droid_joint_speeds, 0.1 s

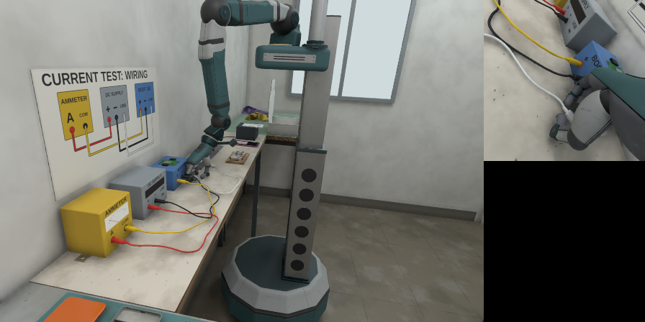R joints -52 87 104 -48 0, 310 343 -5, 0 0 -100, 62 78 0, 7, tips 18 31 106, 18 62 107, 6 44 74. Torso joints 916. Base. Camera 7 1261 412, 15 -93 -33, -98 -17 4

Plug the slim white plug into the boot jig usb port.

[0.00, 0.00, 0.00, 0.00, 0.00, 1.00, 0.000, 0.000, 0.000, 0.000, 0.000, 0.000, 0.000, 0.000, 0.000, 0.000, 0.000, 0.000, 0.00]
